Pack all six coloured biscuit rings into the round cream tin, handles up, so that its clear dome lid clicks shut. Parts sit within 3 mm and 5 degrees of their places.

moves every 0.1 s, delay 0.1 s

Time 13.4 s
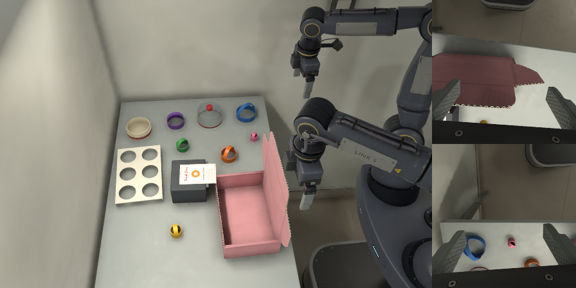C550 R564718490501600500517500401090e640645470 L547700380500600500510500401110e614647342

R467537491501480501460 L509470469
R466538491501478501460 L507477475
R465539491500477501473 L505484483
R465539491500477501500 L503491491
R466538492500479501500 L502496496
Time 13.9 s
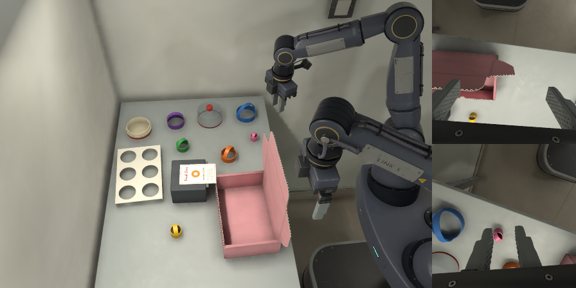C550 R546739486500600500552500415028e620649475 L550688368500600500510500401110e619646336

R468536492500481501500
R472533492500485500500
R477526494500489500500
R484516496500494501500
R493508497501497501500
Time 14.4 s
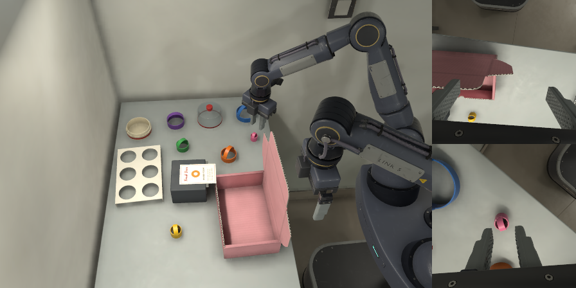C550 R532755483501600500573499432027e600658479 L550688368500600500510500401110e619646335

R499503498
hold
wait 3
R501498499 L502499499
R502497499
hold
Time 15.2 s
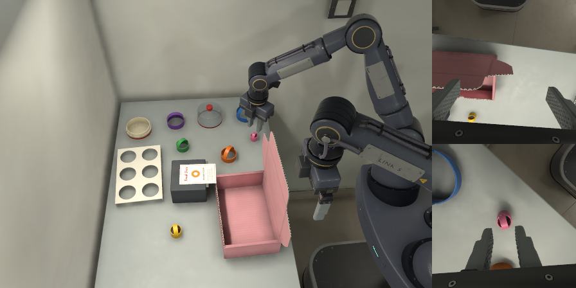C550 R530757482500600500575500434027e598659479 L550688368500600500510500401110e619646335

hold
hold
R501506500500494500500
R501513500500488500500
R501517500499486500500 L501499499
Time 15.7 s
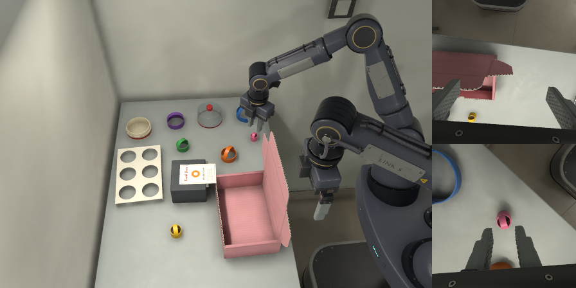C550 R530758482500600500577500436027e598659479 L550687368500600500510500401110e619646335

R501516499499487501500
R501512499500492501500
R501507499
R501504499
hold
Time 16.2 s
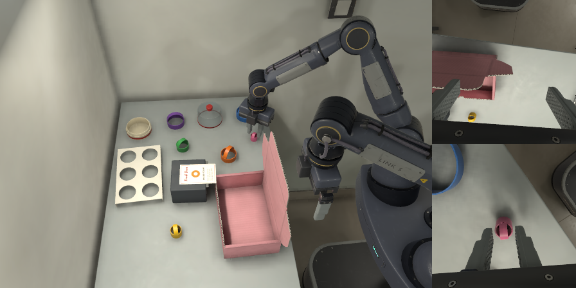C550 R530765482500600500587500450027e595662481 L550687368500600500510500401110e619646335

hold
hold
R501498500500500500472
hold
hold
hold
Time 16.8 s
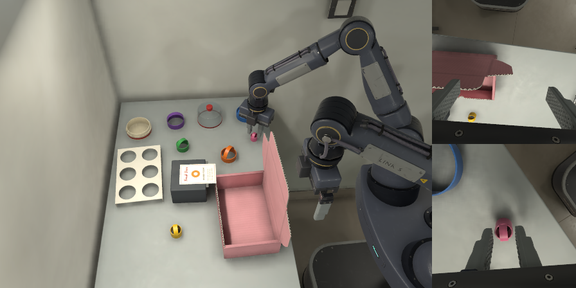C550 R530766482500600500587500450027e595662481 L550687367500600500510500401110e619646335

hold
hold
R501498499500501500500
R501496499500504500500
R501495499500511500500
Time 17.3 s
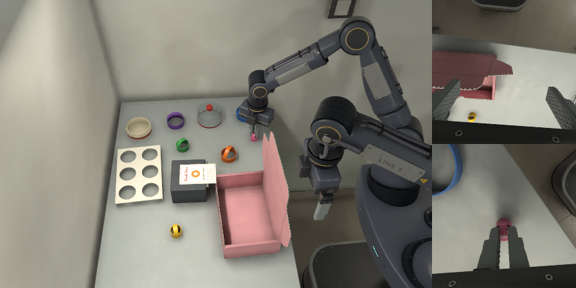C550 R530765482500600500586500449010e595662481 L550687368500600500510500401110e619646335

R501497499500521500500
R501500499500528500500
R501501500500530500500
R501501500500529500500
R501501500500529500500
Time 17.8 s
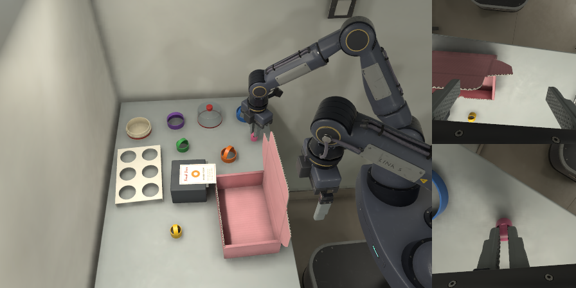C550 R530765482500600500558500419010e595661479 L550687367500600500510500401110e619646335

R500501499500523500500
R501500499500512500500
hold
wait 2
R501498499 L501498499
R501493499e499495502 L501493499e500493500
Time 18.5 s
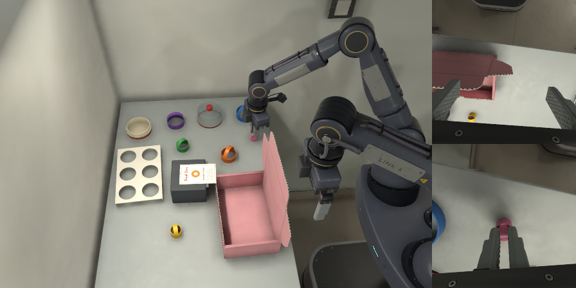C550 R530766482500600500535500406010e594661477 L550687367500600500510500401110e619646335

R500485499e499487502 L502486499e500485500
R501478500e499480501 L502478499e500479500
R501473500e501477499 L501473499e498478501
R501472499e501477499 L501472499e498478501
R500474499e500477500 L501475499e499478501
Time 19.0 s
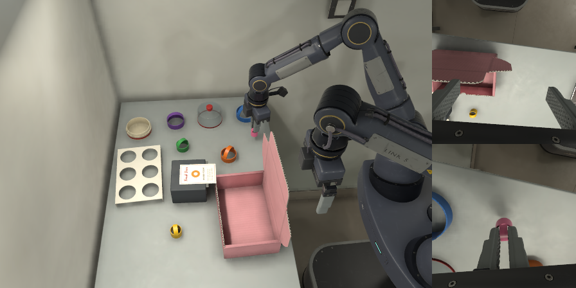C550 R530758482500600500535500406010e594653478 L550679367500600500510500401110e619638335

R501476499e499479500 L502477499e499478501
R501477500e499479500 L501478500e499478500
R501476500e499478500 L501477500e499478500
R501478499e499479500 L501479499e499478500
R501478499e499479500 L502478499e500478500
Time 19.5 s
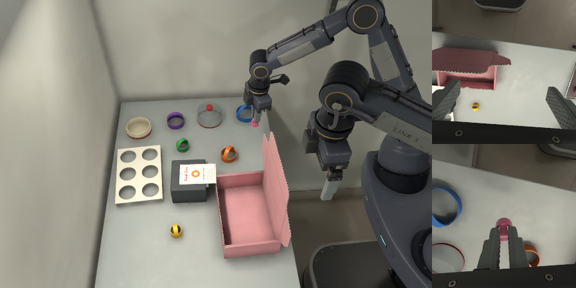C550 R530745482500600500535500407010e595641478 L550667368500600500510500401110e619627335

R501478499e499479500 L502478499e500478500
R501480500e498479500 L501480499e500478500
R501487499e496484500 L501487499e500481499
R501493499
hold
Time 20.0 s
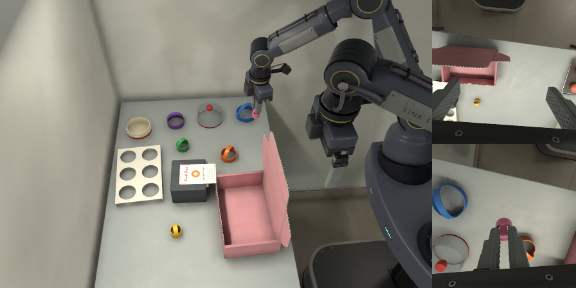C550 R530736482500600500535500406010e594631478 L550657367500600500510500401110e619615335

hold
hold
hold
B501499501
B505494505
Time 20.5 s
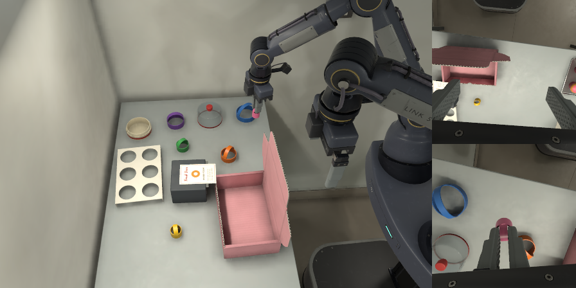C550 R530735482500600500535500406010e594630478 L550657367500600500510500401110e619615335

B514486512
B524476521
B533467529
B540460535
B544457539
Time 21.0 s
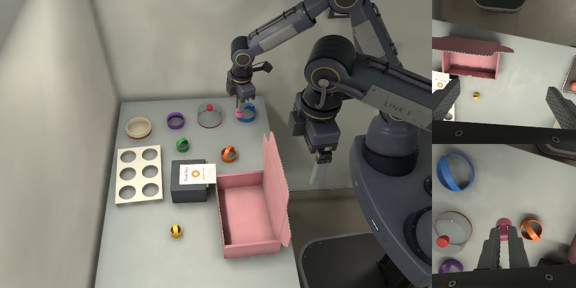C550 R513735483500600500542500409010e580630482 L540657370500600500517500401110e613615341

B546455541
B546455541
B543457538
B538462533
B532468528
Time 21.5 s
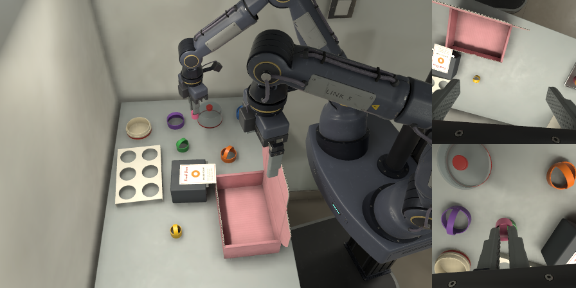C550 R475735481500600500554500416010e542630489 L518657373500600500531500405110e595615355

B523477521
B513487512
hold
hold
hold
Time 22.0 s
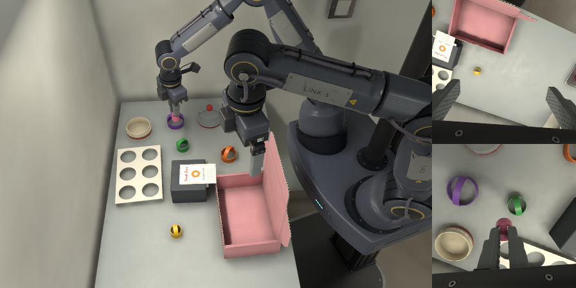C550 R462735479500600500558500419010e525630491 L511657373500600500535500407110e587615360

hold
hold
hold
hold
R495502502
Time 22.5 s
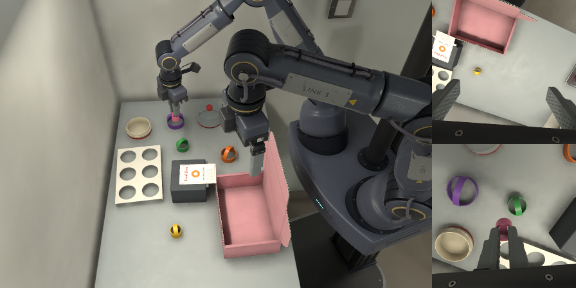C550 R462735479500600500558500419010e525630491 L511657373500600500535500406110e586615360

R486507505
R475513509
R467516512
R462519514
R459521515
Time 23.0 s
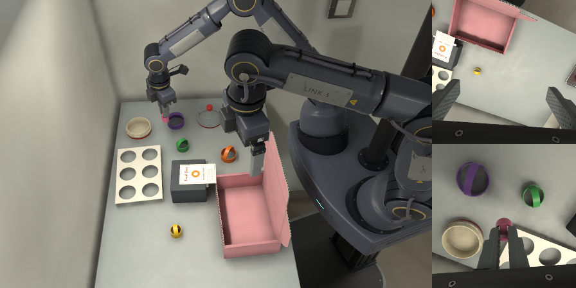C550 R451741483501600500558499419010e517637491 L511657373500600500535500406110e587615360

R458521515
R459520515
R462518513
R468516511
R478511507
